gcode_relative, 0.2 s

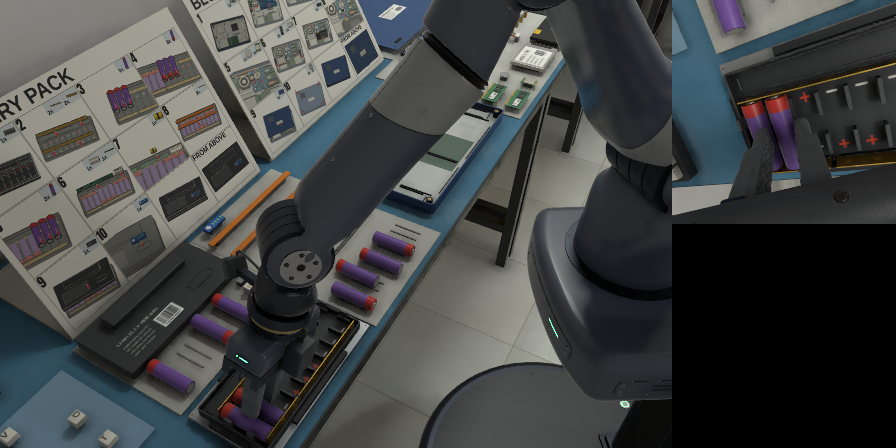R 544 172 32, 23 15 -96, -53 -81 -26, 21. Camera 464 591 687, -2 -74 -68, -100 4 -1

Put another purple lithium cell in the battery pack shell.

G91 G1 X0.0 Y0.0 Z0.0 A0.0 B0.0 C0.0 S31.8
